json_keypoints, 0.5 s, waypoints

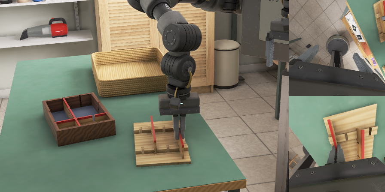R 550 -136 886, 0 0 -100, 68 -74 0, 4. L 372 106 1087, 0 0 -100, 0 -100 0, 110. Base. Camera 1557 596 1511, -71 -60 -37, -63 77 -4
{"right": {"points": [549.5, -136.7, 1005.8, 541.9, -127.6, 885.8, 558.0, -145.2, 885.8]}, "left": {"points": [372.1, 106.4, 1207.2, 372.2, 41.4, 1087.2, 372.0, 171.4, 1087.2]}, "base": [0.0, 0.0, 0.000]}

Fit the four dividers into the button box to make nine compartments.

{"right": {"points": [549.6, -173.3, 1082.7, 546.1, -164.1, 962.6, 555.1, -182.0, 962.7]}, "left": {"points": [371.5, 106.2, 1207.5, 372.0, 41.4, 1087.4, 371.9, 171.4, 1087.6]}, "base": [0.5, 0.0, 0.000]}
